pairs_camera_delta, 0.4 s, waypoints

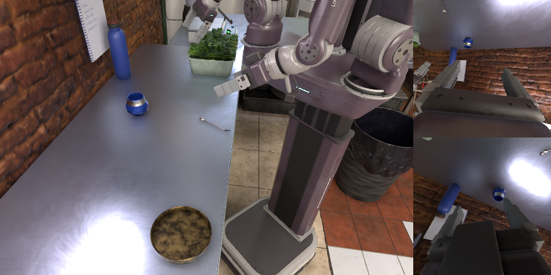R -60 -419 1092, -54 61 57, 40 79 -47, 94. L 61 -141 720, -72 19 66, -52 48 -71, 94. Camera 667, 1 -78 -63

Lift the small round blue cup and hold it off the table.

R: position x=-35 y=+21 z=-14 rotation rx=+19.7 ry=-5.8 rz=-22.2 | L: position x=-2 y=+4 z=+55 rotation rx=-2.9 ry=+6.8 rz=-4.8
